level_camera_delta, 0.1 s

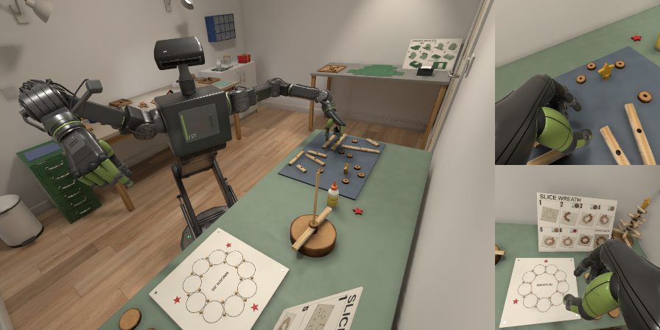R -303 293 433, 38 90 19, 47 -1 -88, 18, tips 15 23 124, 15 70 125, 6 43 75, -10 40 66, -21 39 60. L 371 571 1046, -28 90 -33, -72 2 69, 18, tips 16 -23 125, 16 -70 126, 6 -43 74, -10 -40 66, -22 -39 59. Base. Camera 671, -5 55 84, 100 9 0

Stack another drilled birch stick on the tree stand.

R500500500500500500499t500500500i500500500l500500500 L531509555500495499500t500500500i500500500m500500500r500500500l500500500 B500500500
